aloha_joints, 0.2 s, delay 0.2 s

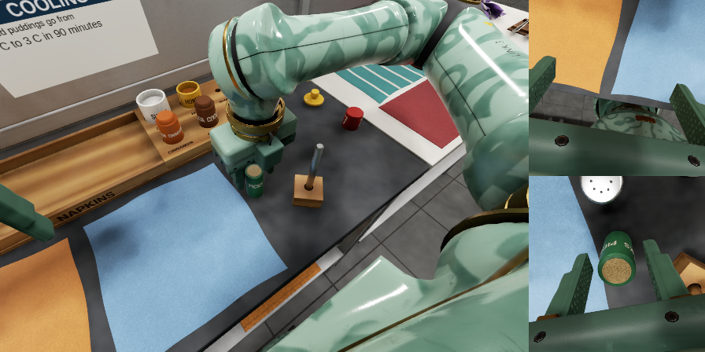R joints 102 47 -81 135 128 -119 128, 408 -163 55, 9 0 -100, 0 -100 0, 50. L joints 138 41 -94 126 155 -109 120, 389 138 181, 0 0 -100, 0 -100 0, 110. Torso joints 184. Base. Head -34 54. Camera 199 -41 386, 48 -33 -81, -57 -82 0
[2.411, 0.709, -1.634, 2.201, 2.706, -1.907, 2.093, 1.00, 1.778, 0.813, -1.405, 2.362, 2.231, -2.072, 2.236, 0.45, 0.184, 0.000, 0.000, 0.000, -0.601, 0.949]

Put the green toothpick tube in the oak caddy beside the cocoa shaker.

[2.408, 0.709, -1.635, 2.202, 2.702, -1.906, 2.092, 1.00, 1.718, 0.813, -1.391, 2.363, 2.188, -2.083, 2.234, 0.45, 0.185, 0.000, 0.000, 0.000, -0.601, 0.948]
